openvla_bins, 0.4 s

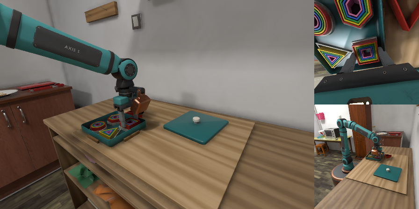R -120 73 673, 5 94 33, 62 -29 73, 63. Base. Camera 340, -5 -94 -34

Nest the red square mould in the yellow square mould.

129 130 129 128 128 128 138 128 128 128
